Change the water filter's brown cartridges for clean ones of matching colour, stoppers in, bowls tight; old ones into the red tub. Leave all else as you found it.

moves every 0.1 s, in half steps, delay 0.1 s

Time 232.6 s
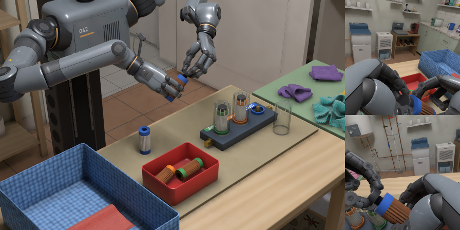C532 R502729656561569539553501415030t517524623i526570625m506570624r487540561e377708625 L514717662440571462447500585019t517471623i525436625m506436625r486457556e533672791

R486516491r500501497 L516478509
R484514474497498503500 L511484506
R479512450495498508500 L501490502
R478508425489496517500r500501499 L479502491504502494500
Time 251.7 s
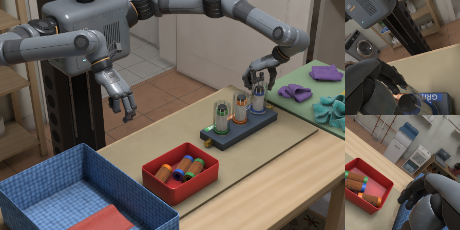C532 R463725613500600500564500424049t517514624i526579625m506579625r487540566e357687632 L577748692499600499596501471050t517487623i526421625m506421625r486457556e540692744

L501492504503560497500e475462458
L501492504503540497500e484476476
L501492504501516497500
L501492504
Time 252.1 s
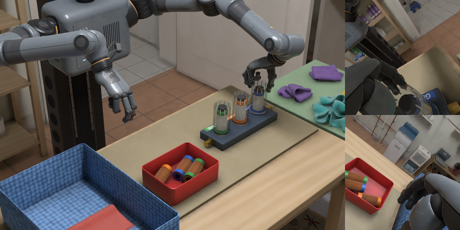C532 R463725613500600500564500424049t517514624i526579625m506579625r487540566e357687632 L577748692499600500579501439050t517488623i526422625m506422625r486457556e535686736

hold
Lt502480498i500508499m500509498
Lt501492499i500503499m500504499
L501490504t500501500i500499500m500499500
Lt500501500i500499500m500499500
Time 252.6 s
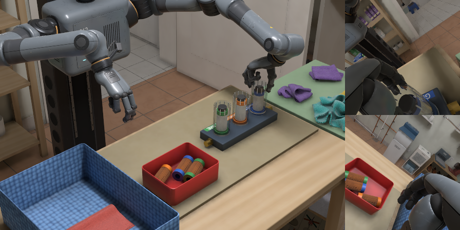C532 R463725613500600500564500424049t517514624i526579625m506579625r487540566e357687632 L577748692499600500579500439051t517488624i526421625m506421625r486457556e535686736

L501490502t500501500i500498500m500498500
L501494502500482500500t500501500i500498500m500498500
L500498500500460500500t500503500i500495500m500495500
L501500502502436499500t500507500i501492500m500492500r500501504e507498519
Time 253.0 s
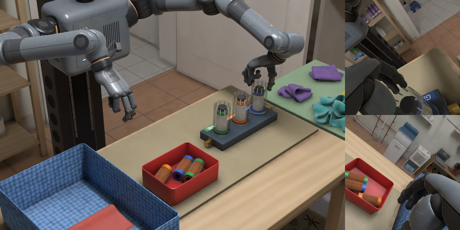C532 R463725613500600500564500424049t517514624i526579625m506579625r487540566e357687632 L577746693500600500580500440055t517491623i527419625m506419625r486457556e535686736

L501502502500414500500t500505500m500494500r500501505
L500500500499402498500t500502500i500497500r500501505e526488578
L499500503500398500500t500499500r500501505e529494609
L499498503498398501500r500501505e525500626
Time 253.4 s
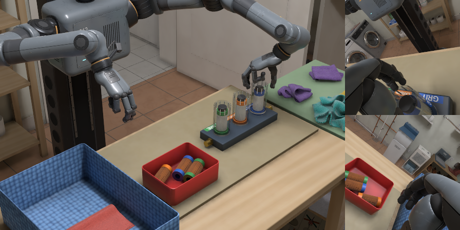C532 R463725613500600500564500424049t517514624i526579625m506579625r487540566e357687632 L578747693501600500600499500068t516496624i527412625m506412625r487458561e539684746

L500496500497400499500r500501504
L499496498497398499500
L497498499498398501500
L498500501500400500500e477470592
